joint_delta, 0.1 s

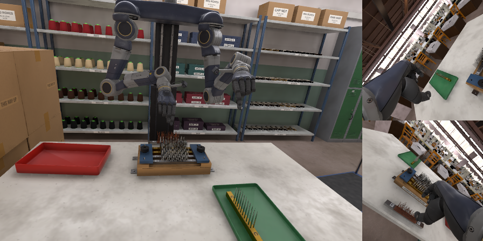R joints -87 -12 24 115 -36 -77 57, 343 1 116, 21 2 -98, 97 10 21, 29, tips 15 16 124, 15 77 125, 6 43 74, -10 40 66, -21 39 60. L joints 42 15 -31 114 31 -66 -33, 532 220 256, 48 1 -88, -79 43 -43, 29, tips 15 -16 124, 15 -78 125, 6 -44 74, -10 -40 66, -21 -39 59. Torso joints 711. Base. Camera 1179 -99 417, -93 17 -33, 15 99 8

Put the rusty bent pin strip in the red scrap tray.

R496509492494493492506500t500500500i501500500m500500499r500500499l500500500 L503497503503502508497499t500500500i500500500m500500499r500500500l500500499 B500500500
